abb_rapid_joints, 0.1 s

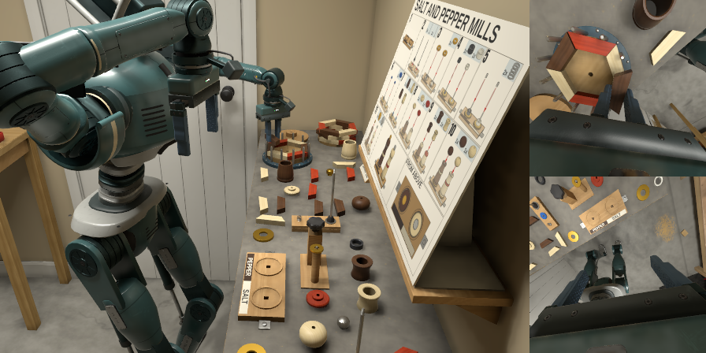R joints 138 52 -101 123 -50 97 -109, 300 -184 366, 0 0 -100, 0 -100 0, 110. L joints 103 115 -112 122 -100 84 -37, 236 497 96, 0 0 -100, -71 -71 0, 23. Torso joints 456. Base. Camera 646 -853 662, -28 85 -45, 95 31 0
T_ROB_R: MoveAbsJ [138.4,51.6,-100.6,123.1,-50.1,97.3,-108.7], vmax, fine, tool0;
T_ROB_R: g_MoveTo 110.0;
T_ROB_L: MoveAbsJ [102.5,115.5,-111.5,121.6,-99.9,84.2,-37.2], vmax, fine, tool0;
T_ROB_L: g_MoveTo 22.8;
Set_torso [455.6];
Set_base [0.0,0.0,0.0];

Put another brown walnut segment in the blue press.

T_ROB_L: MoveAbsJ [102.2,115.2,-112.5,120.9,-100.3,82.9,-37.6], vmax, fine, tool0;
T_ROB_L: g_MoveTo 0.0;
Set_base [0.1,-0.2,0.0];
